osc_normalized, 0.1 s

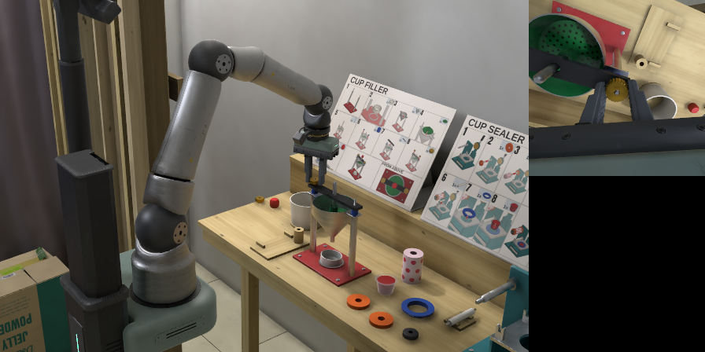R 545 68 230, 0 0 -100, -41 91 0, 26. Camera -679 -1346 1075, 55 73 -41, 80 -60 0

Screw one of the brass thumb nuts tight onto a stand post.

[0.000, 0.000, -0.008, 0.000, 0.000, 0.000, 1.00]
